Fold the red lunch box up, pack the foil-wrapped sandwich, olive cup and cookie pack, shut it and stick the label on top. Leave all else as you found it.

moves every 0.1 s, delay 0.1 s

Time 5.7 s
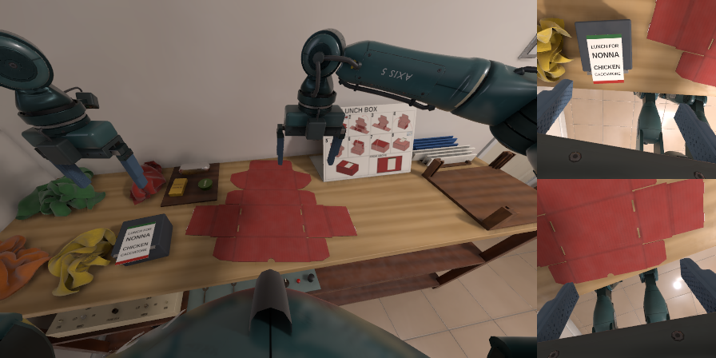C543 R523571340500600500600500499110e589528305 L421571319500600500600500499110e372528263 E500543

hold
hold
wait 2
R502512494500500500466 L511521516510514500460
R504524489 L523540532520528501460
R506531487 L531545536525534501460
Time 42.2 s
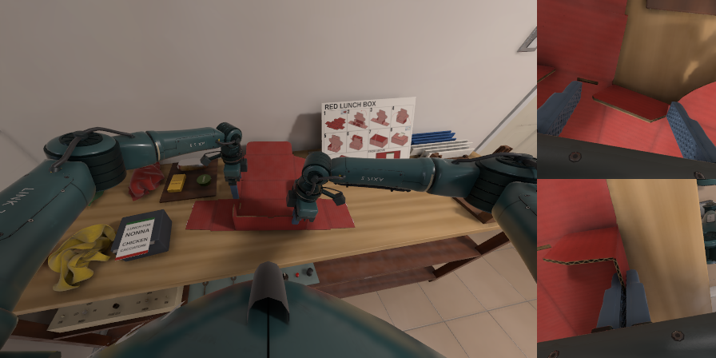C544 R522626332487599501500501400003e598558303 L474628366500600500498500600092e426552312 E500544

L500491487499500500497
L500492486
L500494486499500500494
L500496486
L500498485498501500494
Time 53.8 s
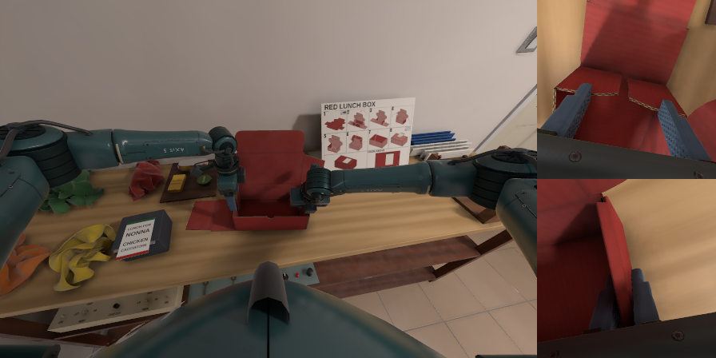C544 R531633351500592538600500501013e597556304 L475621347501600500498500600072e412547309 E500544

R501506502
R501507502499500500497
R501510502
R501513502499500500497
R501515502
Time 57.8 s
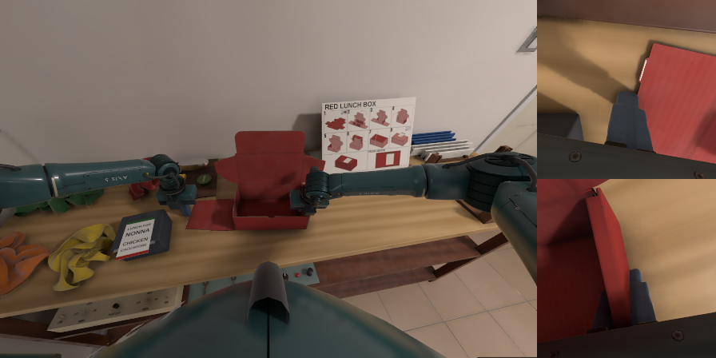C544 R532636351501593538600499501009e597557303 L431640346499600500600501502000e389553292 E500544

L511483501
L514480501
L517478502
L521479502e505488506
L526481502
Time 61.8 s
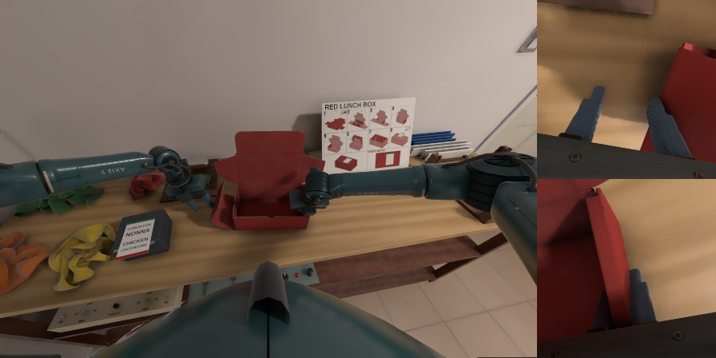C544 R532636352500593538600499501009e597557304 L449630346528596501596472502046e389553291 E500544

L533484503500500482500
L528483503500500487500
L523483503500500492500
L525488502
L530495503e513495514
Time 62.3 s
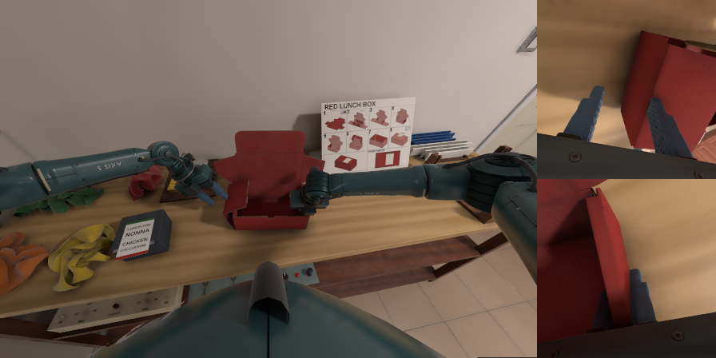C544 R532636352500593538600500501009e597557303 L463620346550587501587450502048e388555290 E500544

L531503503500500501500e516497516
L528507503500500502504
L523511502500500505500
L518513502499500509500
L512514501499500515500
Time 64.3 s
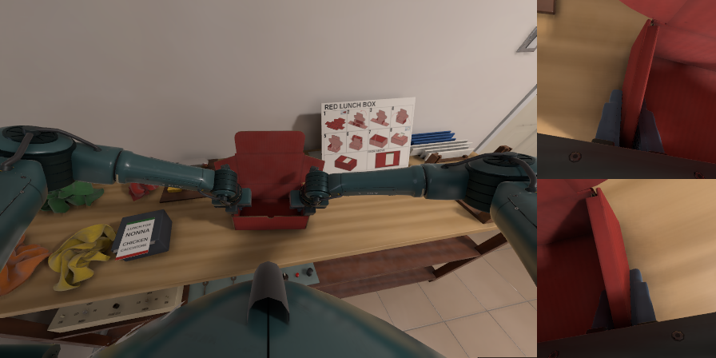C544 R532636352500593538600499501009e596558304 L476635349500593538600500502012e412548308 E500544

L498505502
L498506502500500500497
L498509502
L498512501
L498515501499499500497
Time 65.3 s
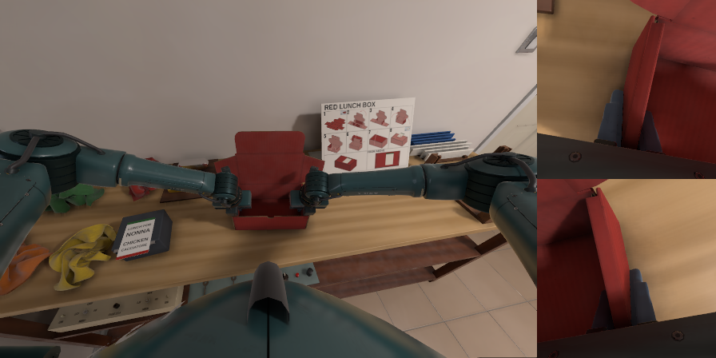C544 R532636352500593538600499501009e596558304 L475637350500592539600500502009e412550309 E500544

L498525500
L498525501
L498523501499500500500
hold
hold
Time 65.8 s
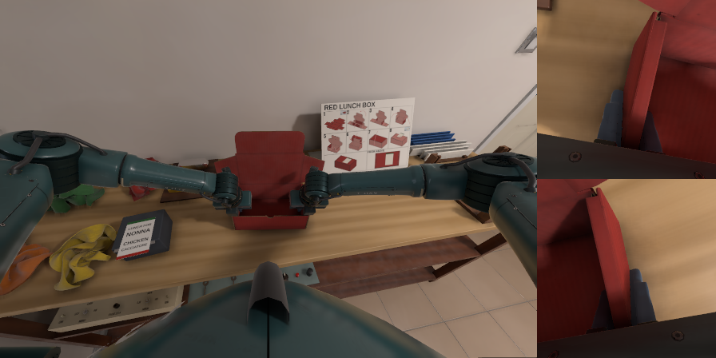C543 R532636352500593538600499501009e596558304 L475638350499593538600500502009e413550309 E500544

R500506501500500501518 L499512501500500500518
R500500502 L500502501
R500494502 L501495502
R501485502500500500500 L500486502501499500500
R501466499497500500500 L500466499498499500500
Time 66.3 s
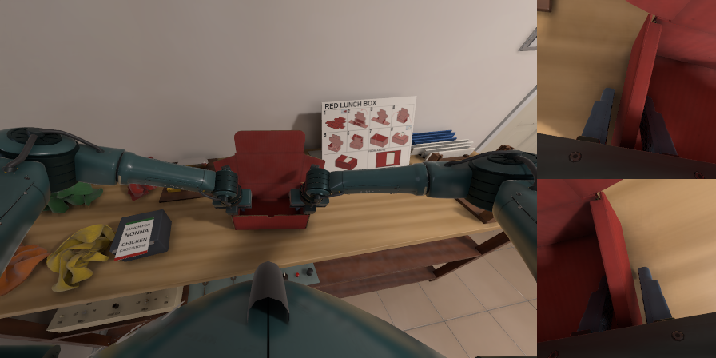C544 R531634351500593537600500501027e597556303 L476636348499593537600500502027e412549307 E500544

R501448495492500500500 L500448495492500499500
R502442486483500499500 L500442486483500499500
R501447477475499499500 L501447476475500499500
R500460476476499500500 L501460475476500499500
R500476479482499500500 L502476479482500499500
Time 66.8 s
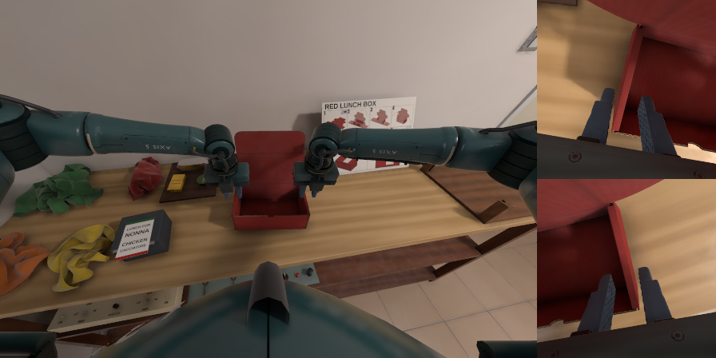C544 R532609344500599512600500502027e599544303 L476611342500599512600500502027e409536306 E500544

R500491487 L501490487
R500497496497500500500 L500498495497500500500
R500500499499500500500
hold
hold
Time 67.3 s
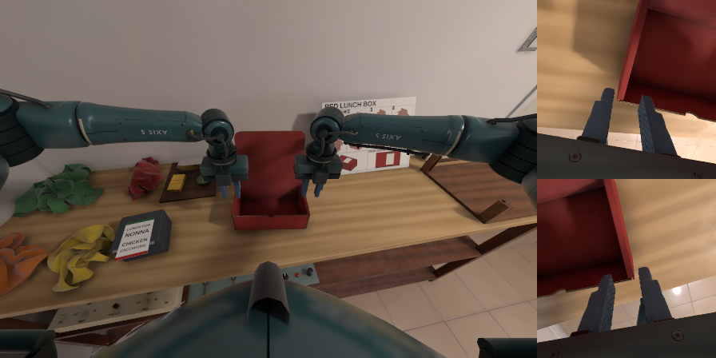C544 R532605340500600500600500502027e598542303 L476606337500600500600500502027e409534305 E500544

hold
L500500500
R501501499 L500500499
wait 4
B499500493
B498501482
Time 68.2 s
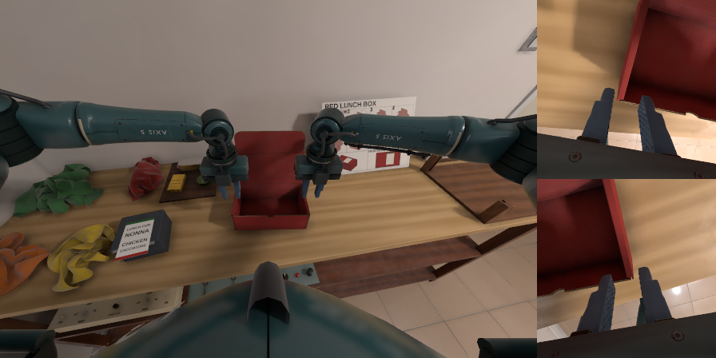C544 R532605340500600500600500502027e598542303 L476606337500600500600500502027e409534305 E500544

B497503468
B497505456
B496506445
B495506436
B494506429
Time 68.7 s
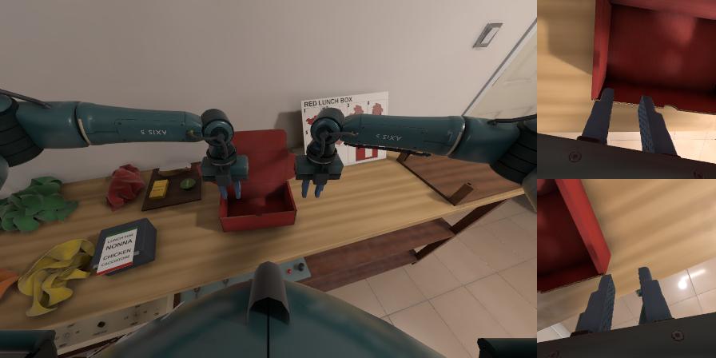C544 R532605340500600500600500502027e598542303 L476606337500600500600500502027e409534305 E500544

B494507423
B494508421
B494508420
B495508423
B495507426
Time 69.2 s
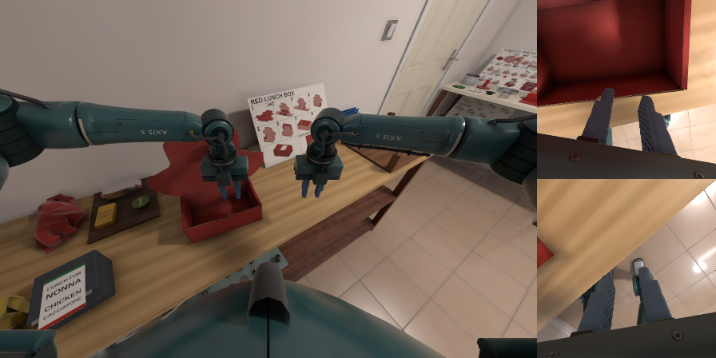C544 R532605340500600500600500502027e598542303 L476606337500600500600500502027e409534305 E500544

B495506433
B495505442
B496505452
B497504463
B498502476
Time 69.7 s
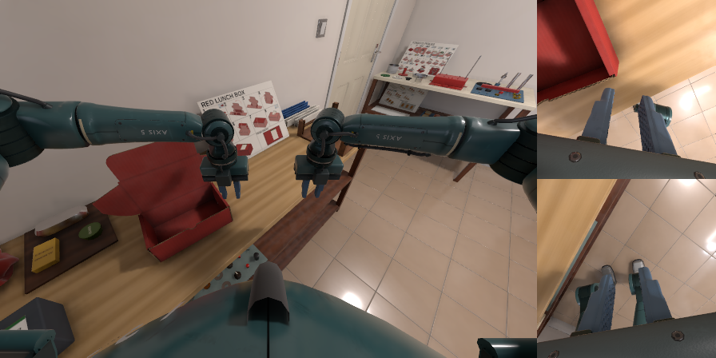C544 R532605340500600500600500502027e598542303 L476606337500600500600500502027e409534305 E500544

B500501489
hold
hold
hold
hold
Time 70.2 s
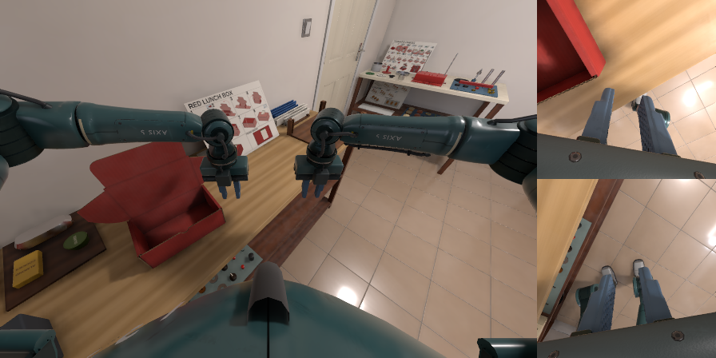C544 R532605340500600500600500502027e598542303 L476606337500600500600500502027e409534305 E500544

E502500
E516499
E543497
E578494
E610491
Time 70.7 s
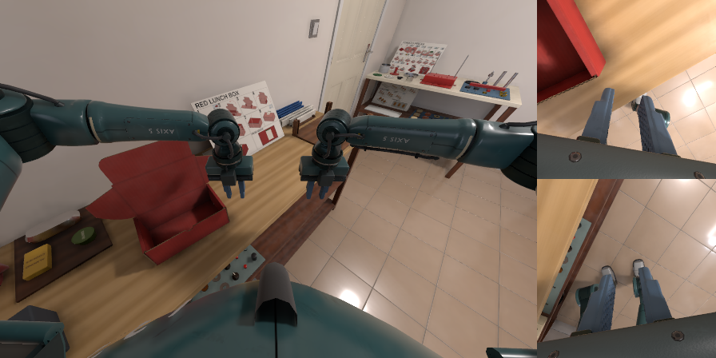C544 R538605338500600500600500497027e602542297 L481606338500600500600500497027e413534310 E503544

E630489
E634489
E620490
E591493
hold
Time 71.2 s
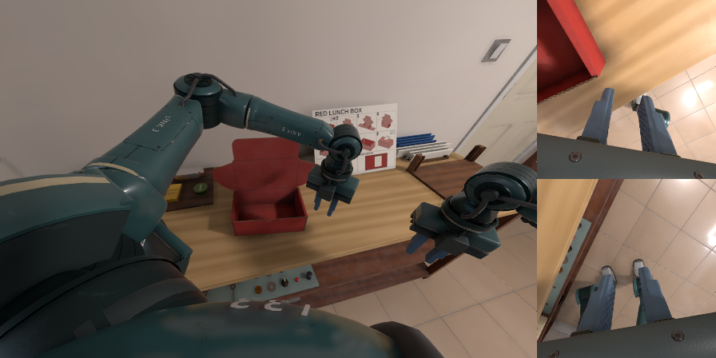C541 R593606296500600500579500439027e622543226 L547607330500600500580500439027e475535346 E539541

hold
hold
hold
hold
hold
hold
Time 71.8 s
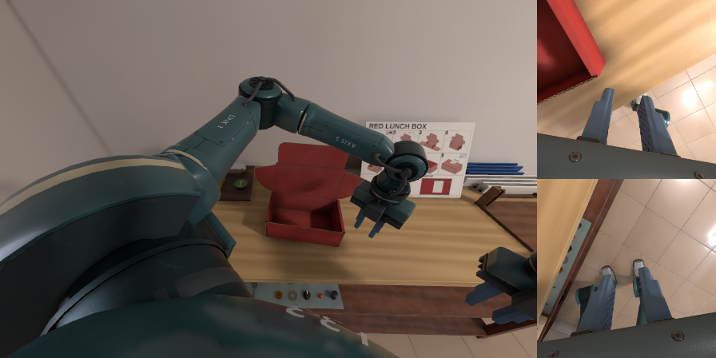C540 R603606278500600500567500426027e619543204 L565608319500600500567500426027e497536349 E549540

L473501511
L446502522
L432502527
L433502526
L433502526
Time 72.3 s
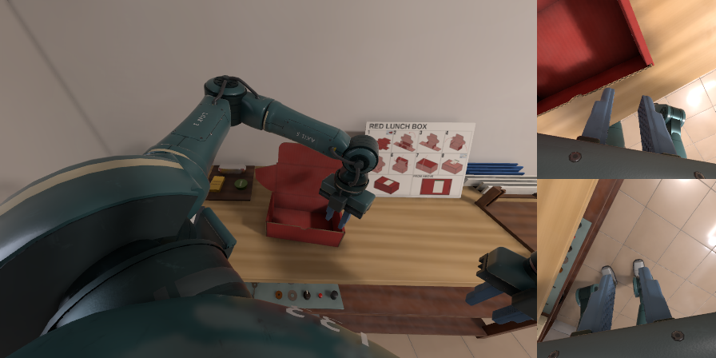C540 R603606278500600500567500426027e619543204 L544608328501600500567500426027e479536354 E549540

L433502526e422508494
L432503527e423509485
L433503526e425512477
L434502526e427518470
L434502527
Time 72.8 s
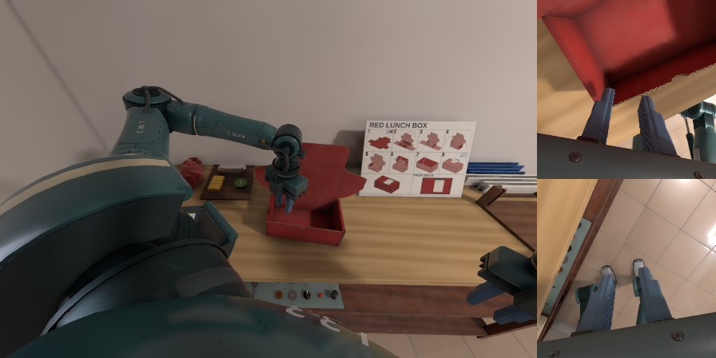C540 R603606278500600500567500426027e619543204 L510609342501600500567500426027e439540350 E549540

L434503529500500500500
L437503531500498500540
L448502536500487499540
L463502541501475498540
L480501545501466497536
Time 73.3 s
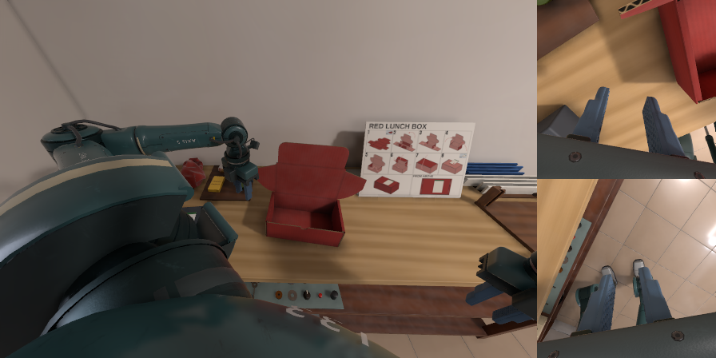C540 R603606278500600500567500426027e619543204 L480610359502600500575498434042e410551330 E549540

L491501545501461497500
L497500545501459496500
L498499546502460496500
L496499546502459496500
L495500545502460496500
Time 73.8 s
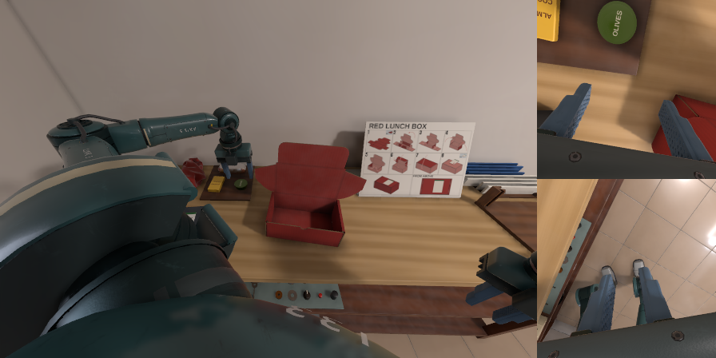C540 R603606278500600500567500426027e619543204 L476610382507600506600493498074e412550332 E549540

L493500545502460495500
L491499545502460495500
L490498545502459496500
L490499544502459496500
L490501544502459496500
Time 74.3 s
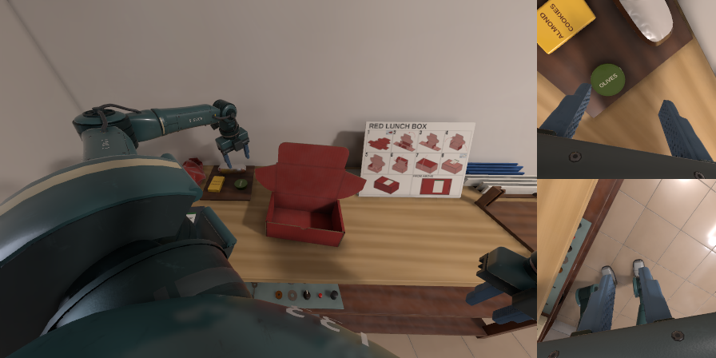C540 R603606278500600500567500426027e619543204 L472610406508599515575485565074e419547338 E549540

L488504542502459495500
L487514536502460495500
L486524528502461496500
L489526516502469497500
L493520506501480498500
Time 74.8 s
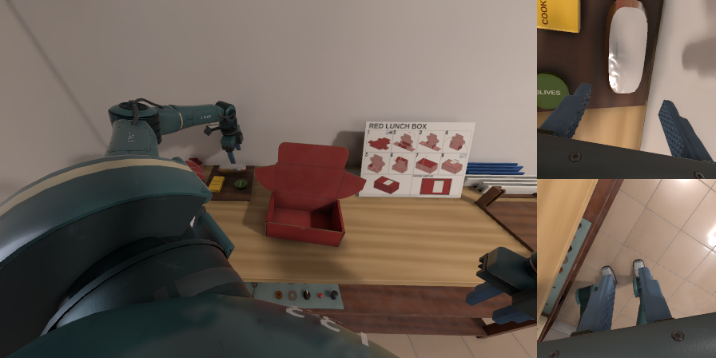C540 R603606278500600500567500426027e619543204 L466617424502598521513479597074e430546346 E549540

L496511500501490499500
Le503494501
hold
Le504493501
Le504492502
Le504493502
L500499501
L500498501
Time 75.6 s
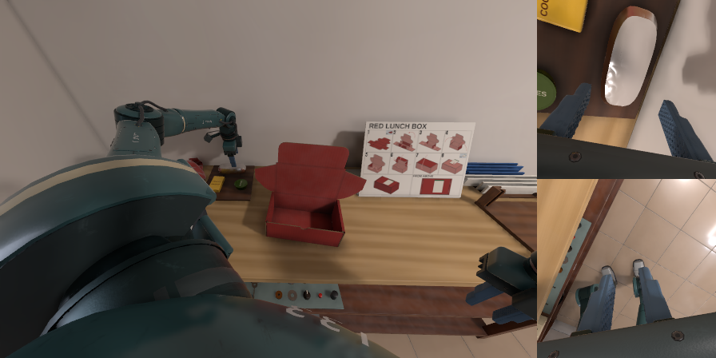C540 R603606278500600500567500426027e619543204 L464621424501597523500477597074e431547346 E549540

Le504493502
hold
Le504493502
Le504493502
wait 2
L493512503498501500497
L486524505496502501500
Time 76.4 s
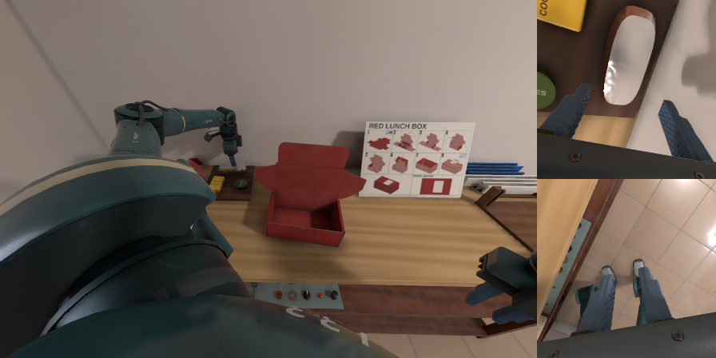C540 R603606278500600500567500426027e619543204 L464621425501597522500478597074e432547347 E549540

L486531505496502501500
L492531503498502500497
L497525501499501500500
L499517501
L500509501
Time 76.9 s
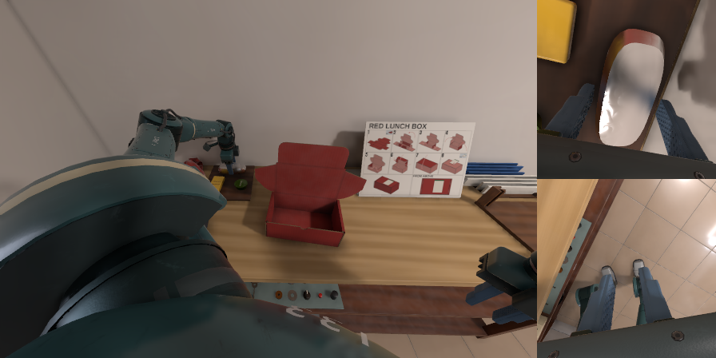C540 R603606278500600500567500426027e619543204 L460635426501599517503483599068e439552350 E549540

L500503500
hold
L500499500500500500497
hold
hold
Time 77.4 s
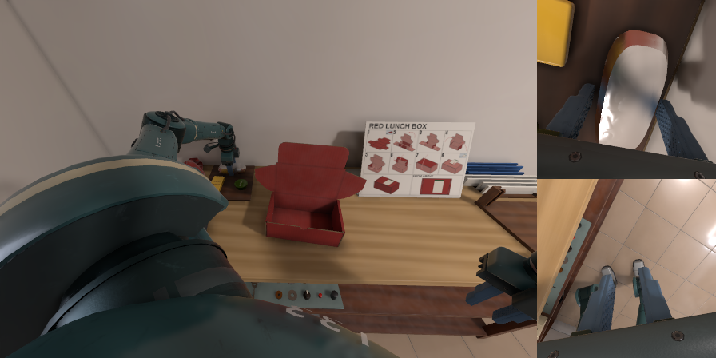C540 R603606278500600500567500426027e619543204 L460637426501599517503483598065e440553350 E549540

L500500500500500500497
hold
L500500500500500500497
hold
L500500500500500500497
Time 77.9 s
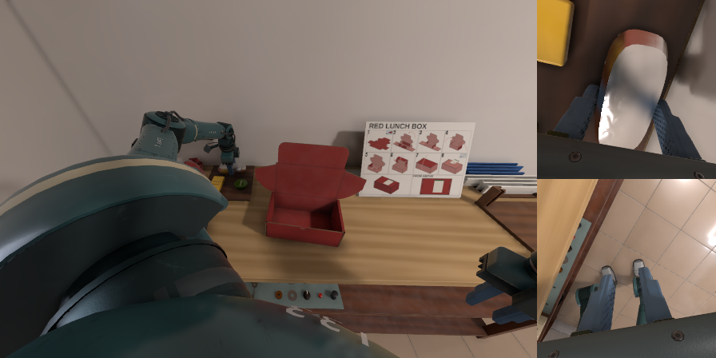C540 R603606278500600500567500426027e619543204 L460637426501599517503483598058e440553350 E549540

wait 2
L500500500500500500497
hold
L500499500
L500494500
L500487500
L500473499
L500463500
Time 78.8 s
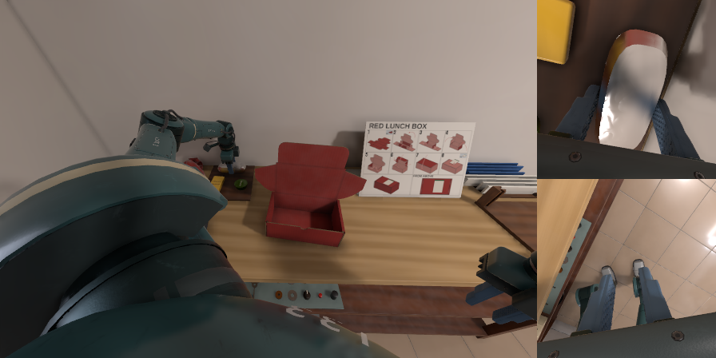C540 R603606278500600500567500426027e619543204 L460634426501599517503483598057e439552350 E549540

L500472500
L500489500
hold
hold
hold
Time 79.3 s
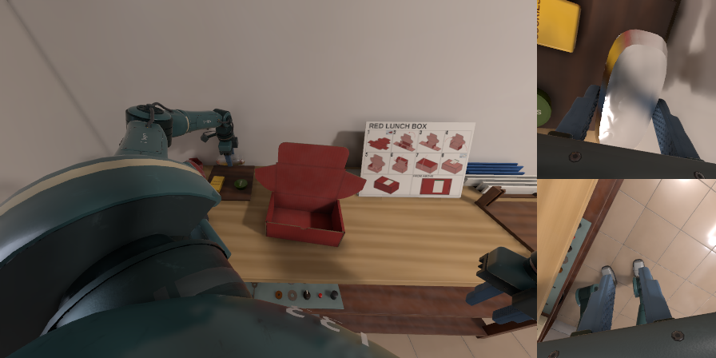C540 R603606278500600500567500426027e619543204 L459624426501598517503483598057e435548348 E549540

hold
hold
L501500499
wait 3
L502480486500501500500
L505462469500502500500
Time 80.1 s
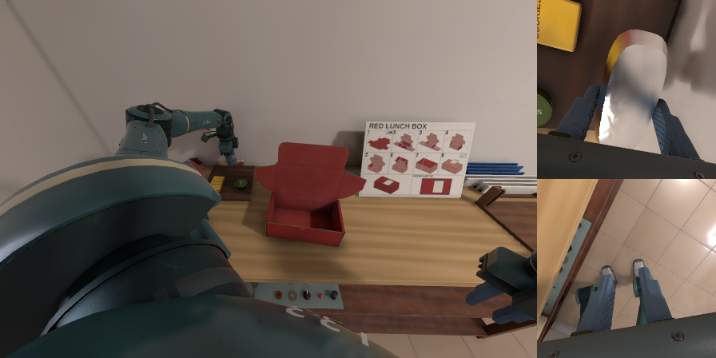C540 R603606278500600500567500426027e619543204 L460624426501598517503483598057e435549348 E549540

L510464453500503500500
L516481444500503500500
L520494439499503500500
L520498437499503500500
L517500436499504500500e476506475
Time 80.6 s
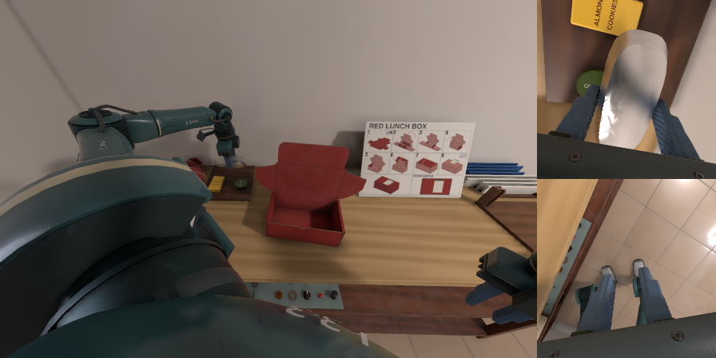C540 R603606278500600500567500426027e619543204 L466612403501598518507482598057e416547336 E549540

L513500435499504499500e477508474
L509500434499504499500e478506473
L508500435500503500500e482505475
L518501440499503500500
L533501450499503500500
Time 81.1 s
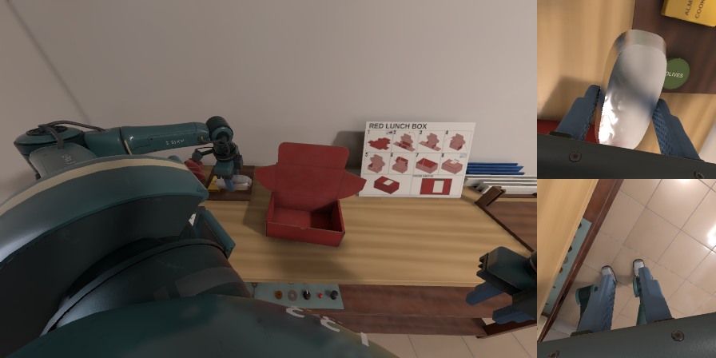C540 R603606278500600500567500426027e619543204 L471612370502598518514482597057e405550323 E549540

L548502465
L558502479
L563502487
L564501489
L563501489
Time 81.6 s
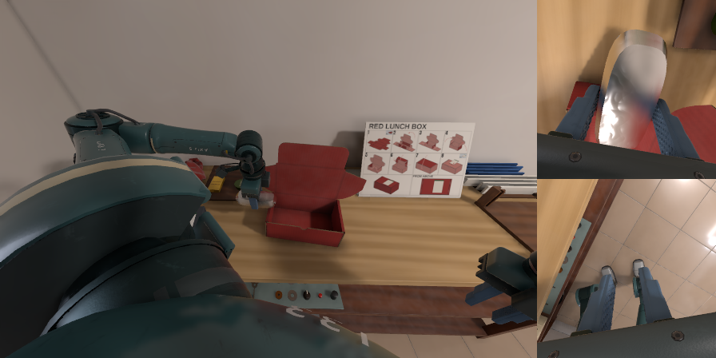C540 R603607278500600500567500426027e619543204 L496613354503598517516483597057e420547339 E549540

L561501490
L548501492e552494520
L533500494
L516500498
hold
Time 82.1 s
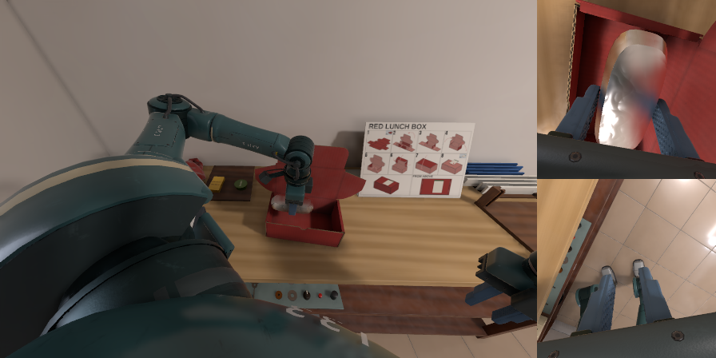C540 R603607278500600500567500426027e618543204 L523614349503599517516483597057e448544353 E549540

hold
hold
hold
hold
L500518501
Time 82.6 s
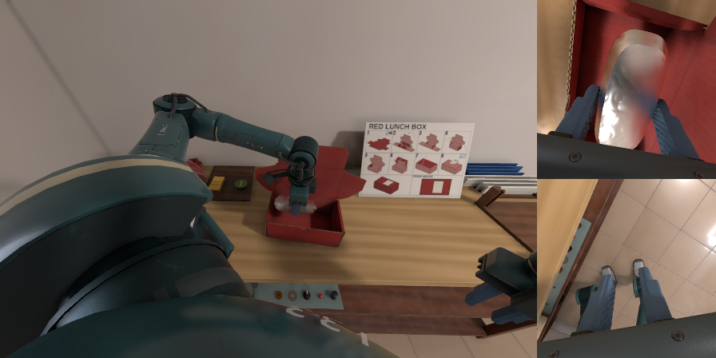C540 R603607278500600500567500426027e619543204 L524614349503599517516483597057e449544353 E549540

L500538502
L499549502
L500546503
L500535502e511511501
L500524501501500500512e509506501
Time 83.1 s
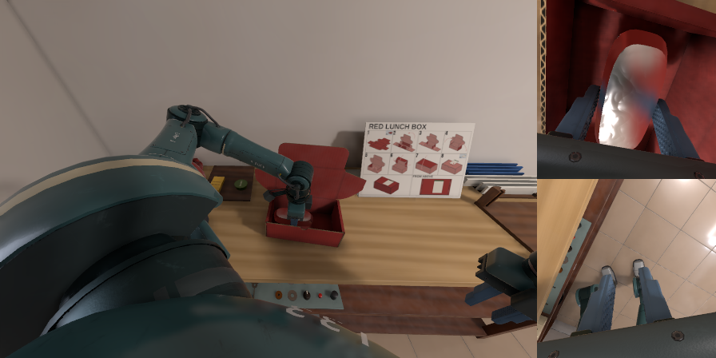C540 R603607278500600500567500426027e619543204 L524634349503599517516483597057e453550354 E549540

L500511500
L499504500500500500500
hold
L500499500
L500493500
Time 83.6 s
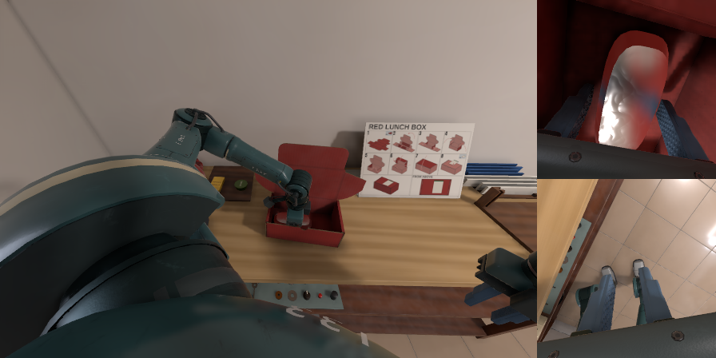C540 R603607278500600500567500426027e619543204 L524639350503598517516483597069e455552354 E549540

L500484500
L500470499
L500461498
L500471498
hold
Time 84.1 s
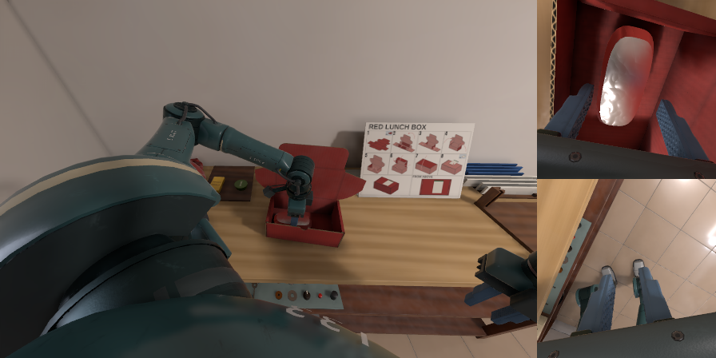C540 R603607278500600500567500426027e619543204 L524626349503598517516482597069e452549354 E549540

L500500500
hold
L499496500
L490476499
L479457498
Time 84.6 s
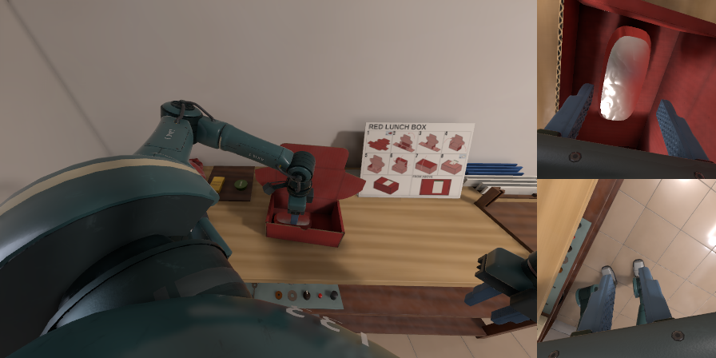C540 R603607278500600500567500426027e619543204 L523623349503598517516483597069e451548354 E549540

L460462501
L444479507
L435494511499500500500
L434500513e434511453
L436502517e443513450
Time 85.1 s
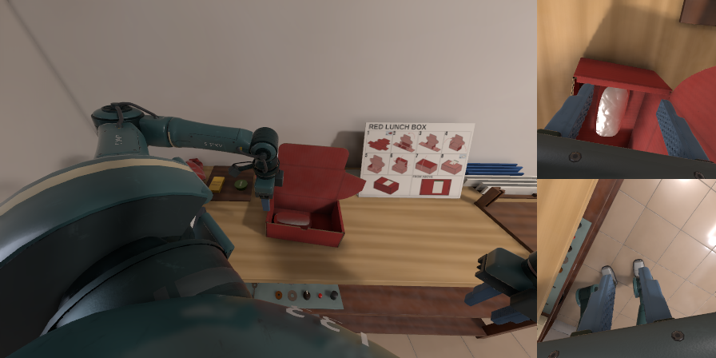C540 R603607278500600500567500426027e619543204 L499610352504599517516483597069e425546342 E549540

L441502526500500501504e457514455
L458501542498500501500
L476501557495500501500
L493501566493500502500
L503504567493500502500
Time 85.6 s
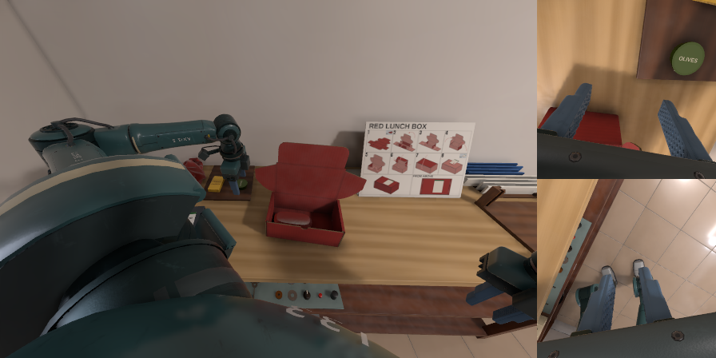C540 R603606278500600500567500426027e619543204 L476610373503599512516488598073e408550328 E549540

L508514561494500502500
L508524552494500501500
L503529532495500501500
L498527514
L497517502
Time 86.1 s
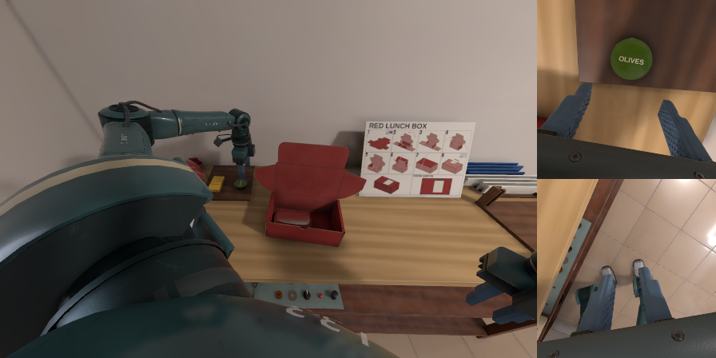C540 R603606278500600500567500426027e619543204 L478620397500600500516500599073e426546344 E549540

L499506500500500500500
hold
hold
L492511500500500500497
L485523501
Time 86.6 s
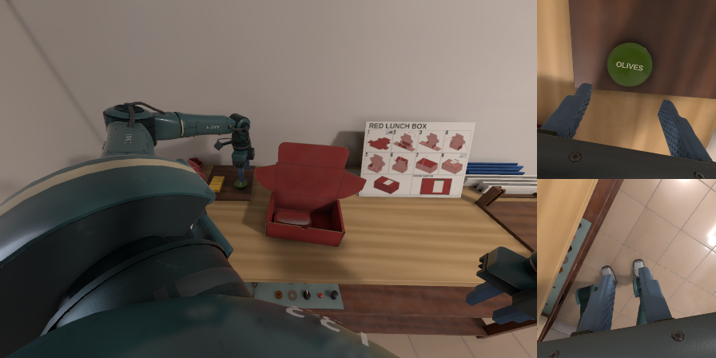C540 R603606278500600500567500426027e619543204 L478623398501600500517500599071e428547344 E549540

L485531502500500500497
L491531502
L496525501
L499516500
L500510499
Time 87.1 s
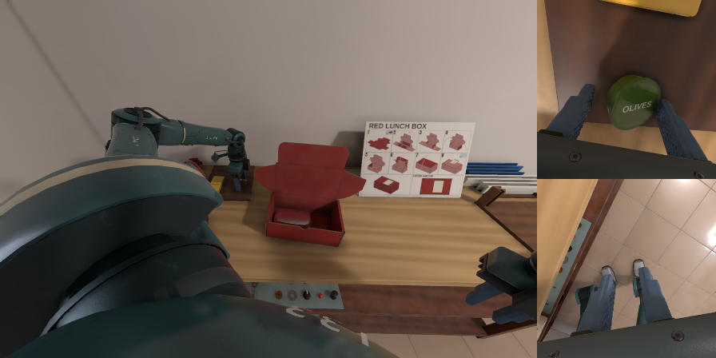C540 R603606278500600500567500426027e619543204 L472637398500600500517500599067e429549345 E549540

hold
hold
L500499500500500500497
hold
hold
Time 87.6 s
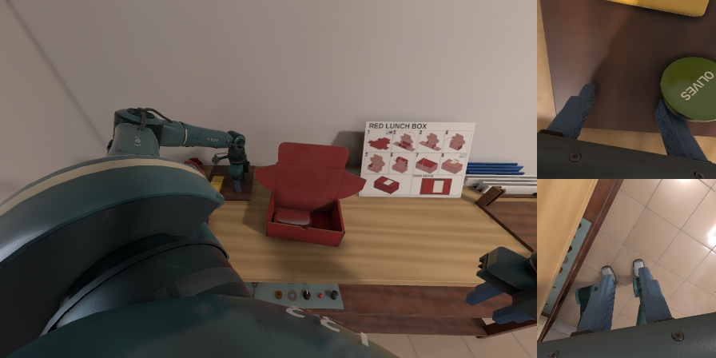C540 R603606278500600500567500426027e619543204 L473638398500600500517500599063e430549345 E549540

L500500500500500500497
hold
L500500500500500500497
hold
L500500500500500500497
